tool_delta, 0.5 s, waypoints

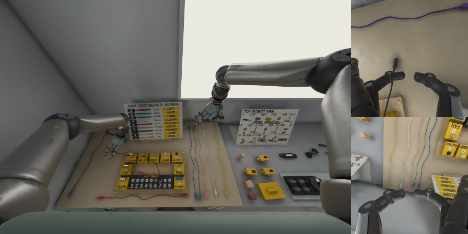R 214 556 460, 0 100 0, -97 0 -25, 16, tips 0 -18 129, 23 103 129, 0 16 130, -23 103 129. L -433 797 416, -46 89 1, 26 13 96, 16, tips 0 18 129, 23 -102 129, 0 -16 131, -23 -102 129. Base. Head 0 49. Camera 843, 0 75 66, 100 0 0

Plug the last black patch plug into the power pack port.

R500500500500500500501t500500500i500500500m500500500r500500500 L492458511495502508501t500500500i500500500m500500500r500500500 B500500500 E501500
